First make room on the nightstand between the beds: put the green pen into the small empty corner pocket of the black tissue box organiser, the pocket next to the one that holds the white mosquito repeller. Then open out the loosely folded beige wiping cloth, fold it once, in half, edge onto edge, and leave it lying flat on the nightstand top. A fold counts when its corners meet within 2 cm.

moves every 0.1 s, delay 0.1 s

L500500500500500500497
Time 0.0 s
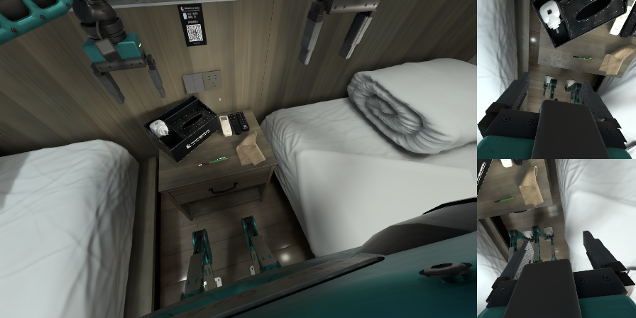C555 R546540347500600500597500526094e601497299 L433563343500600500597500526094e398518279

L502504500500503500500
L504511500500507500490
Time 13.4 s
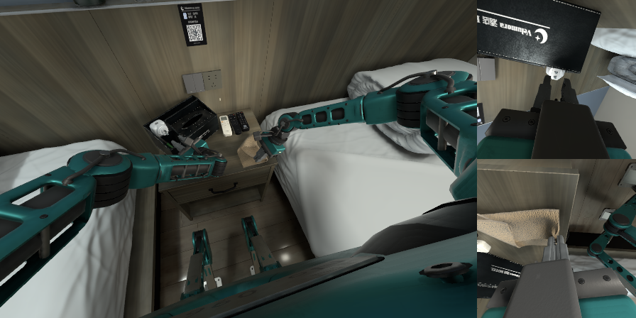C555 R518637345456590494543515411004e587543310 L439616352423516562438505422022e435561282

L536504494499500473500
L536505494498499472500
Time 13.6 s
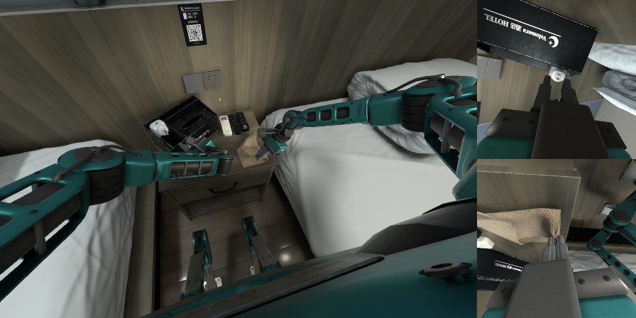C555 R518636345453588492543515411004e588544310 L446616350428530563439516422022e433560283

L535505494498498472500
L536505494498498472500
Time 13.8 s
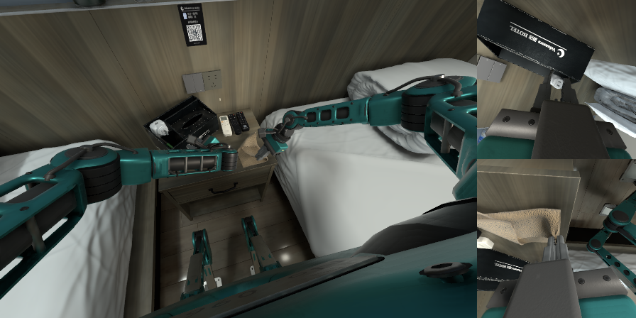C555 R518636345453588492543515411004e588544310 L454617348436545562444527422022e432559283

L535504494497497472500e495501499
L534503495496497472500
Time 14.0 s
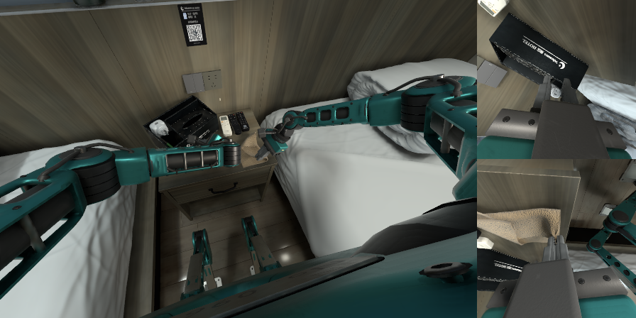C555 R518636345453588492543515411004e588544310 L462618347446559560452537420022e431560282

L534504495496496472500
L533507495495495473500
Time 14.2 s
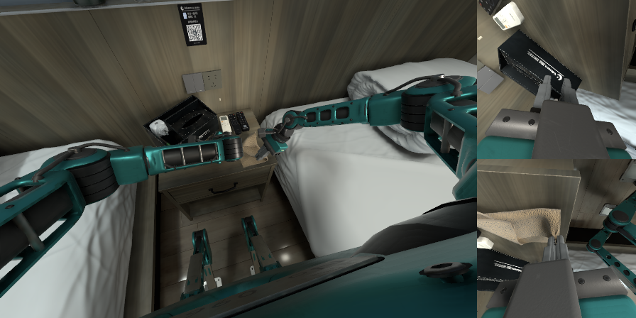C555 R518636345453588492544515411004e588544310 L470619346459571557463544418022e429560282

L532510496494495473500
L531513497494495473500
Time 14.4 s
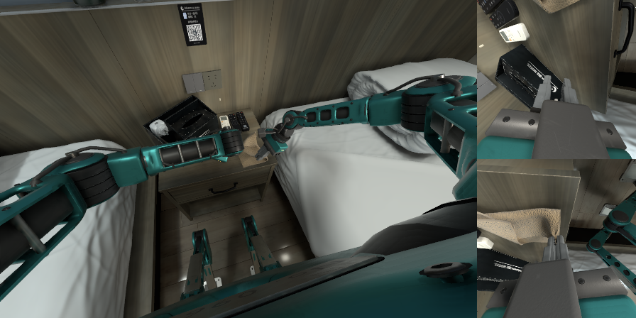C555 R518636345453588492544515411004e588544310 L477620345472580552476547415022e429562281

L530515498493494473500
L530516498492494474503
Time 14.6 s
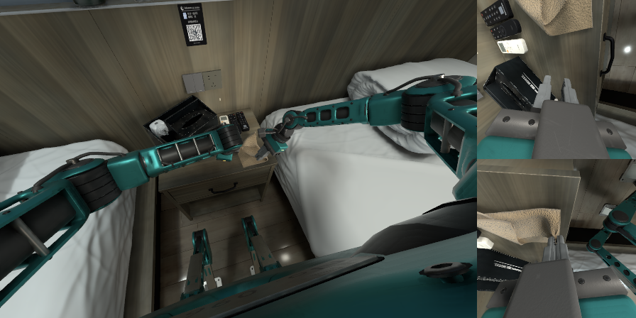C555 R518636345453588492544515411004e588544310 L484623344488587548489547412022e429565279

L530516498491494474500
L530517498490494474500
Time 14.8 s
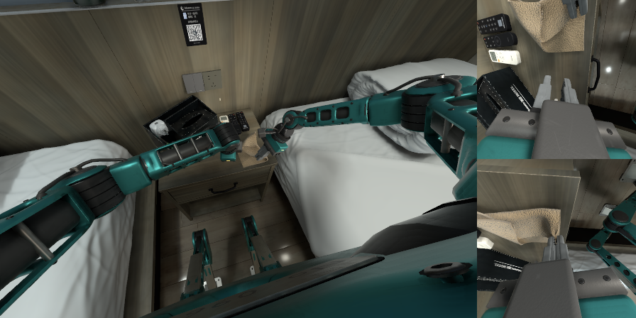C555 R518636345453588492544515411004e588544310 L491626344503591542503542409022e430568277

L528516499490494476500
L525514499490494478500
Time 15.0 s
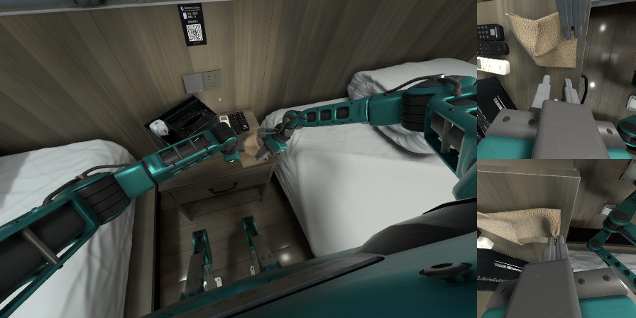C555 R518636345453588492543515411004e588544310 L497630343520591535515533407025e432571275

L518511499492496483500
L512508499495498489500
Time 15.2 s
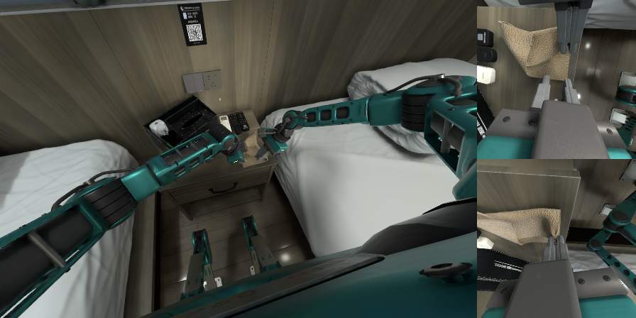C555 R518636345453588492543515411004e588544310 L503633343533590529524522405025e435573273

L506503500498499495500
hold
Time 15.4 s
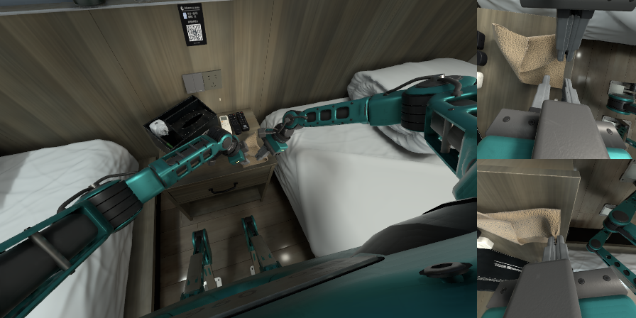C555 R518636345453588492543515411004e588544310 L506635343541587526527516405025e437574273

L500500500500500500500
hold
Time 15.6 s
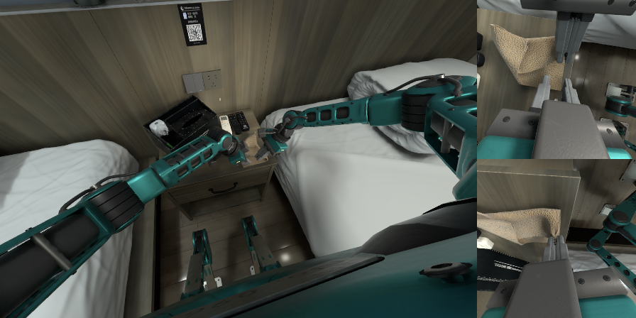C555 R518636345453588492543515411004e588544310 L506635343542587526528515405025e437574273

L500502500500499500500
L500512499500494500500
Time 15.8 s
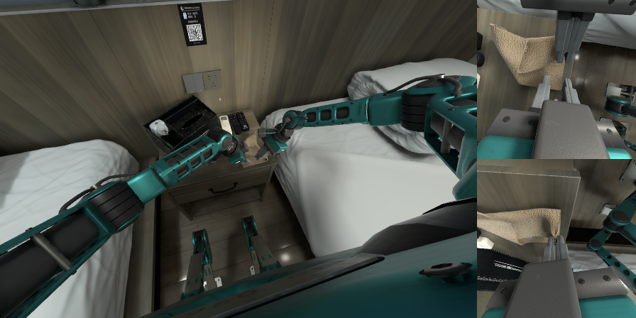C555 R518636345453588492543515411004e588544310 L506635343542587526528515405025e437574273

L501521499500490500500
L500521500500493501500
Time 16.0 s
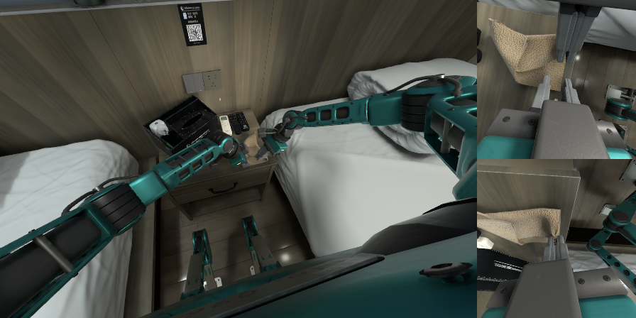C555 R518636345453588492543515411004e588544310 L506639343540587528533515407025e438575272

L499515500500497501500
L500507500
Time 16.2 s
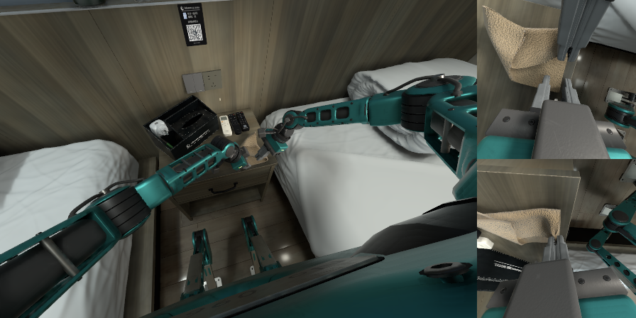C555 R518636345453588492543515411004e588544310 L506643343539587530537515408025e440576271

hold
L500503500500500500490
L500502500500500500490
L500502500500500500490
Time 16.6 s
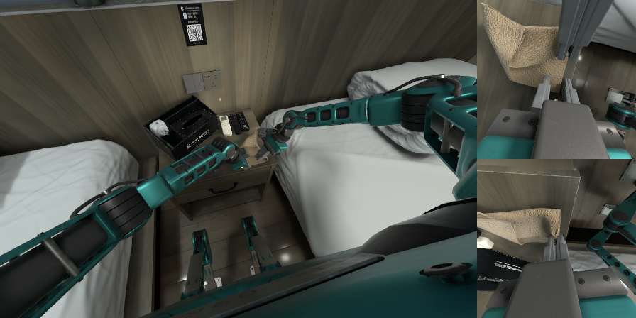C555 R518636345453588492543515411004e588544310 L506644343539587530538515409025e441576271

hold
hold
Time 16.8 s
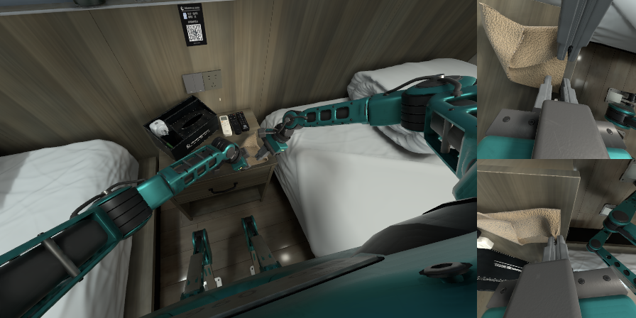C555 R518636345453588492543515411004e588544310 L506644343539587530538515409015e441576271

hold
L500502501500500500492
L500502501500500500492
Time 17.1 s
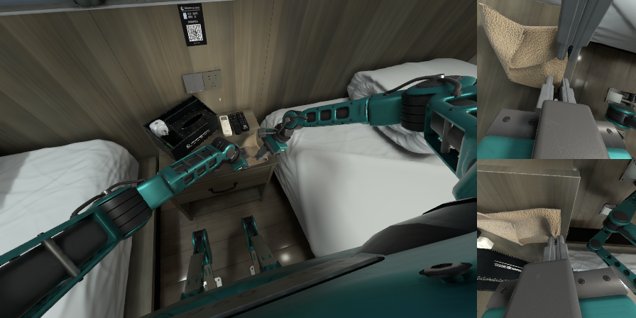C555 R518636345453588492544515411004e588544310 L506644343539587530538515409015e441576271

L500501501501500500492
L500501501501500500494
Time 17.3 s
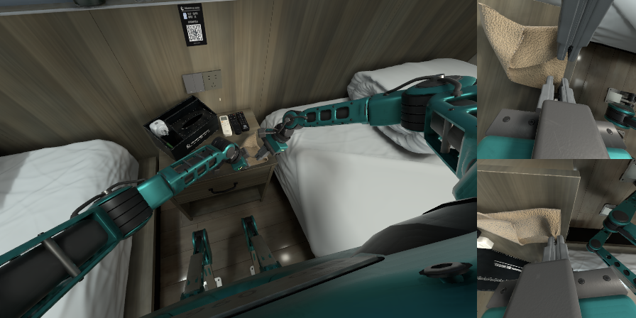C555 R518636345453588492544515411004e588544310 L506644343539587530538514408009e441576271

L500501500500500500504
hold
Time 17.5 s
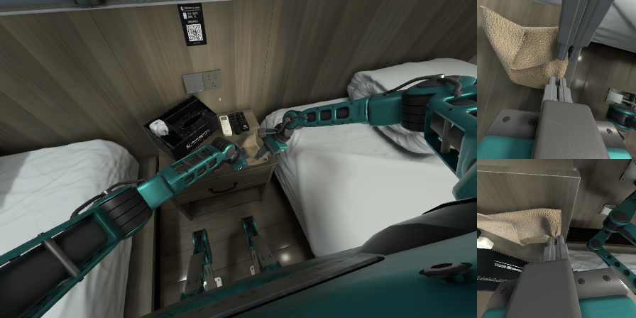C555 R518636345453588492544515411004e588544310 L506644343539587530538515409008e441576270

hold
L499501500500500500495
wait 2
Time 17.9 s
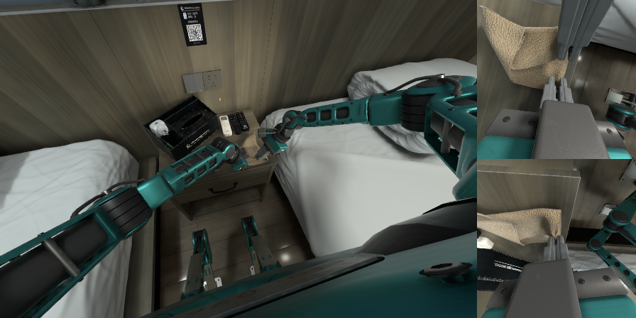C555 R518636345453588492543515411004e588544310 L506644343539587530538515409008e441576270

hold
L500501500
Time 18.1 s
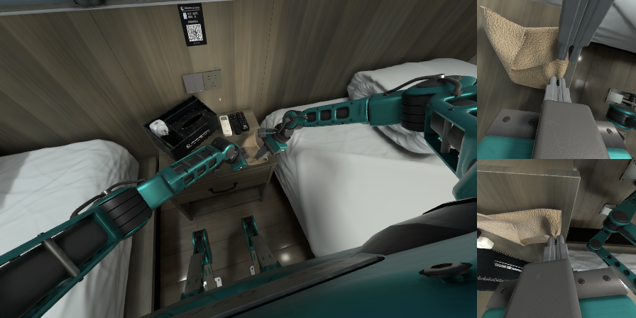C555 R518636345453588492543515411004e588544310 L506644343539587530538515409003e441576270

hold
hold
L500501500500500500490
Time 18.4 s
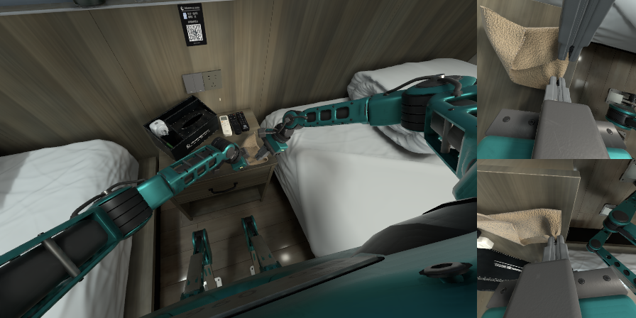C555 R518636345453588492543515411004e588544310 L506644343539587530538515409003e441576271

hold
hold
R500495499498504499500 L496494498
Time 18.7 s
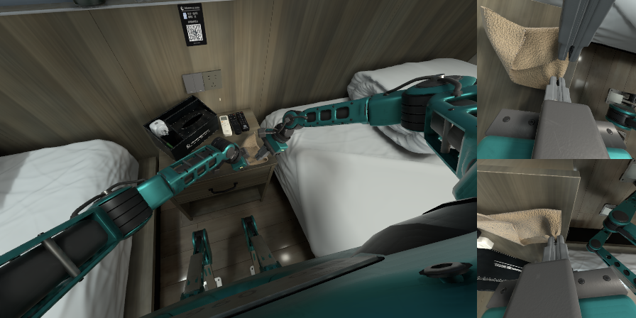C555 R518636345453588492543515411004e588544310 L506644343539587530538515409003e441576270

R499488498496509499500 L492485496
R498479497493516498500 L487474493499501501500e474496501
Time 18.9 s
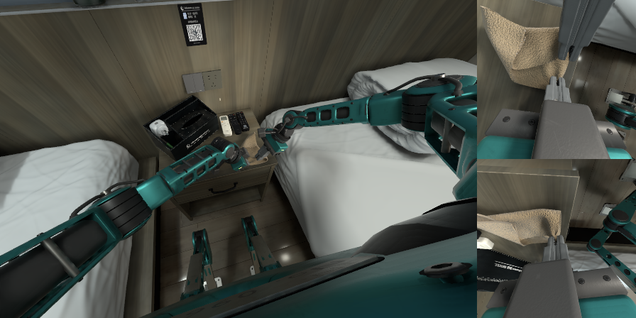C555 R518635345454588492541514410004e588543310 L505643342539587530538515409003e440577270

R498472497489523496500 L483466491499501502500
R498471496485530495500 L482465490498501502500
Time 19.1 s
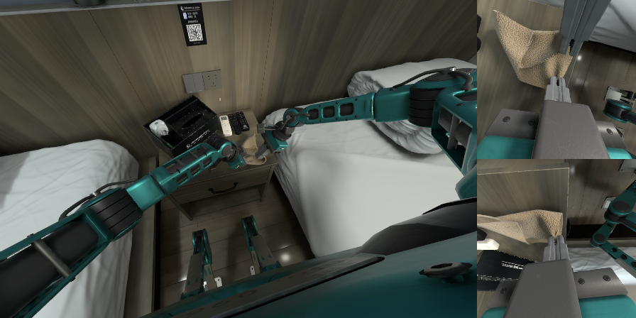C555 R518631344454589493531509405004e589540310 L503638341538587530537515408003e434576270

R499474494483535495500e503475503 L485467489498501502500
R500478494482539495500 L488470490
